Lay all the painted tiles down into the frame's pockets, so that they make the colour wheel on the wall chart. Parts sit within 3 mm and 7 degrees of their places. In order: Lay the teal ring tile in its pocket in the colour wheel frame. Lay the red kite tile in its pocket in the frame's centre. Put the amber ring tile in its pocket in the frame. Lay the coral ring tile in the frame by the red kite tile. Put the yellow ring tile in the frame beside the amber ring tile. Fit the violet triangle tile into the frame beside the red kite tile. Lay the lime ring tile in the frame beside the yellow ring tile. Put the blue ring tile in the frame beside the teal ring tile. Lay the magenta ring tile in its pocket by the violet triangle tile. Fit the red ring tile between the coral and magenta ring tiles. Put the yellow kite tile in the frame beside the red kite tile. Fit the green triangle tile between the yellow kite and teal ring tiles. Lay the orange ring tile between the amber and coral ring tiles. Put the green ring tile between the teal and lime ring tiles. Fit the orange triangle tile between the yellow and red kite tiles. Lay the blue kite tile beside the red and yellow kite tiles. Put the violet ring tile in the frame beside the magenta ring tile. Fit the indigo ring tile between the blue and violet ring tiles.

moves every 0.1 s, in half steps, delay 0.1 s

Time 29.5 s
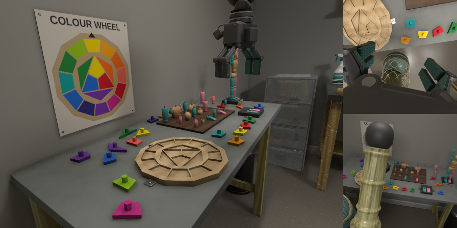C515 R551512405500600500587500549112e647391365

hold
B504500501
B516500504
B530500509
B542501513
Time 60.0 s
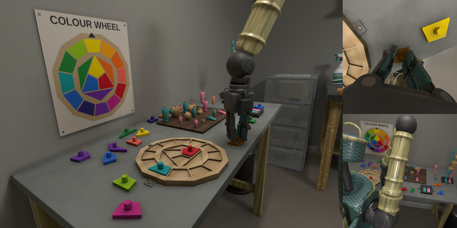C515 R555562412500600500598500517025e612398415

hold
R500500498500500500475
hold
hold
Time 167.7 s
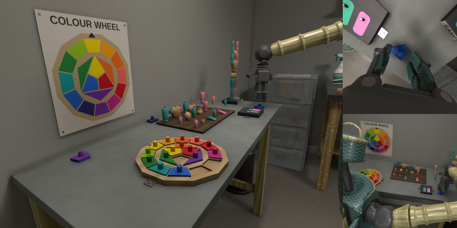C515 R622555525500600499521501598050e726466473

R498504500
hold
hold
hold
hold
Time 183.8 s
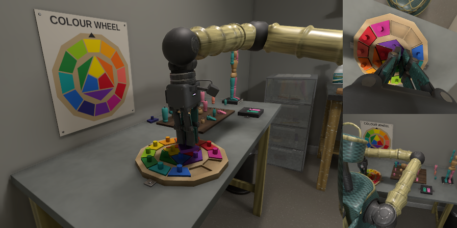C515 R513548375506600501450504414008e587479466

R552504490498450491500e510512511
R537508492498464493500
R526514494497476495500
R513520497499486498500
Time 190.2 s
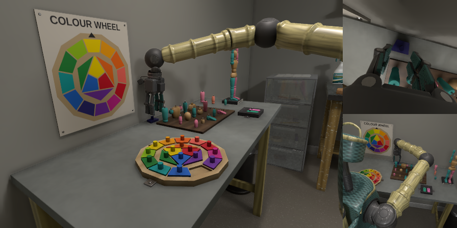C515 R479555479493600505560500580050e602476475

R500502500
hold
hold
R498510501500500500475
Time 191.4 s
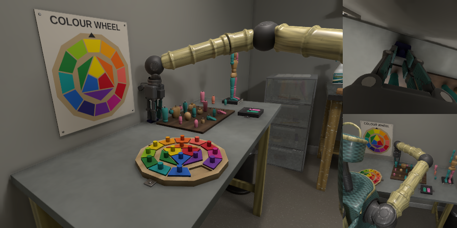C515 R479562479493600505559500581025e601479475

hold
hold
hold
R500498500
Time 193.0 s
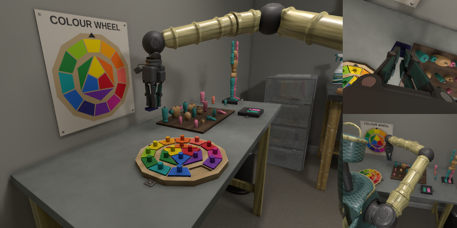C515 R482541450493600506560500580012e603463471

R528508393498514500500e493476486
R531510394498516500500e492476484
R535510395500516500500e490476481
R537508396500516500500e489472479
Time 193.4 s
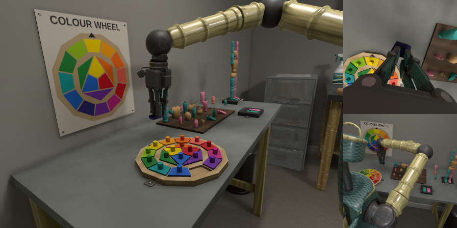C515 R489543427493600506569500573012e602457468

R539510398498516500500e485474478
R541510399498516500500e483476475
R543510399498516500500e482476473
R542508401498516500500e478474470
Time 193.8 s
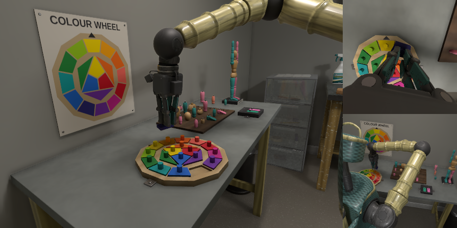C515 R498545404494600507577500564012e599451462

R544508402498516500500e477472468
R546510402499516498500e474474463
R546510402499516498500e472476461
R548510404500516500500e471476458
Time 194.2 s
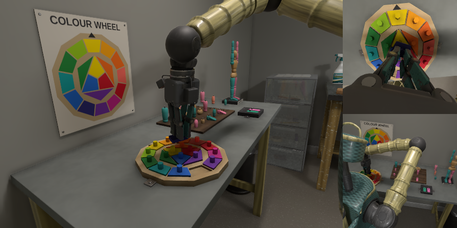C515 R508547382495600508585500553012e593444455

R543508414500514500500e472478461
R537508424498512500500e476482463
R528514443498508500500e478490472
R519518461498506500500e480498479
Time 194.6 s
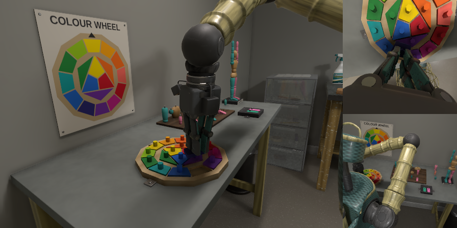C515 R517549364496600508590500544012e587439445

R511522480e486506490
R504524493e489510495
R500518500e492508498
R500510500e496506501
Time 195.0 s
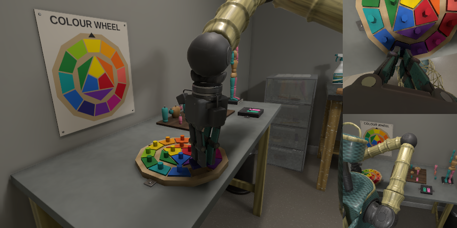C515 R519554360497600507590500543012e584440442

R500504500e498504500
Re500500500
hold
hold
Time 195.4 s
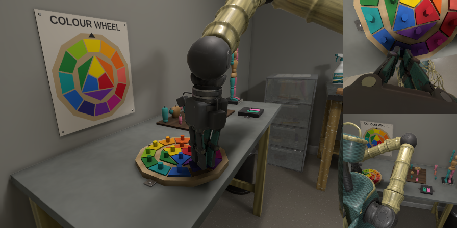C515 R519555360496600507590500543012e583440442

R500508500
R498514500
R498516500
R500514500
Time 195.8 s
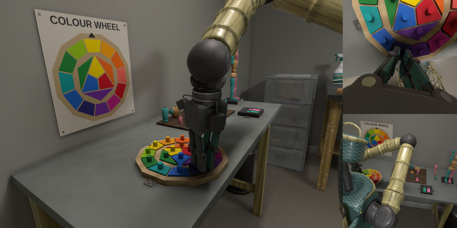C515 R518557360496600507590500543012e582441442

R502512500e494508499
R500512500e494510501
R500508500e496506499
Re498502500
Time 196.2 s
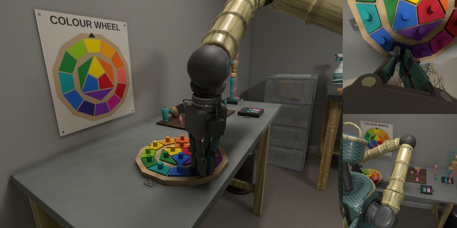C515 R519560360496600508590500543012e581442442

hold
hold
R500504500500500500510
hold
hold
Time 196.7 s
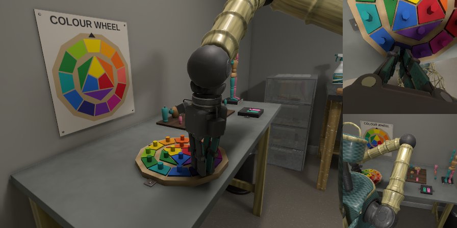C515 R519560361496600508590500543017e581442442

hold
R500496498
R500484500
R500468500500500500540e514486503
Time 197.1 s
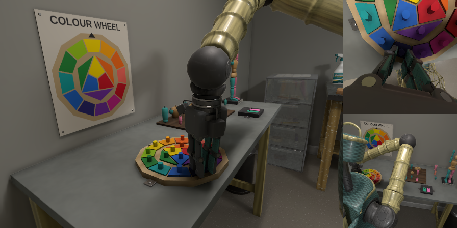C515 R519559360496600508590500543022e582442442

R499448504500500500540e523480508
R495432513502500500540e531474509
R488422526500502500540e539474516
R483422535500500500540e542478520
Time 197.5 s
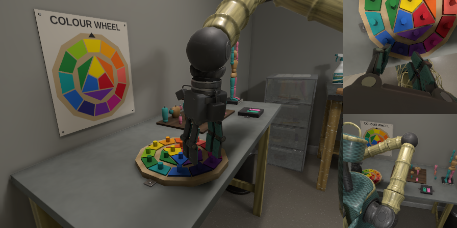C515 R518549362496600508590500543064e586438443

R482430541500500500537e539484519
R482442539e531488518
R486460532e521492513
R489474522e513496507
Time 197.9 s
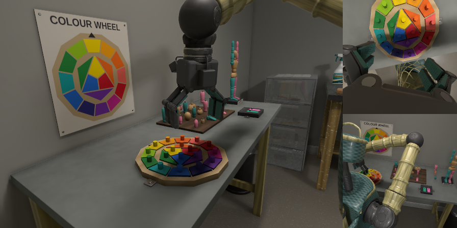C515 R514533370496600507591500542112e595434448

R493486513
R496494507
R500498502
hold
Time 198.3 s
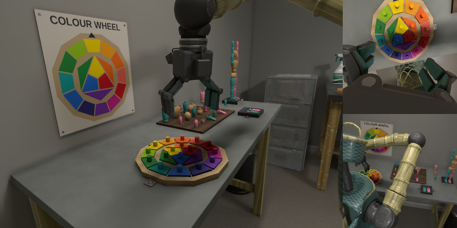C515 R513530374496600508591500542112e597433449

hold
hold
hold
hold
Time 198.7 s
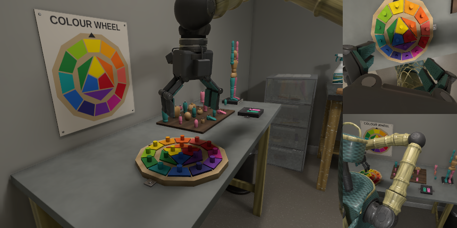C515 R513530374496600508591500542112e597433449

hold
hold
hold
hold
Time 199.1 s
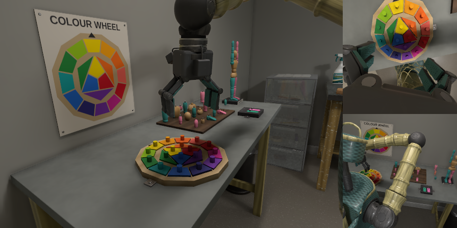C515 R513530374496600508591500542112e597433449

done
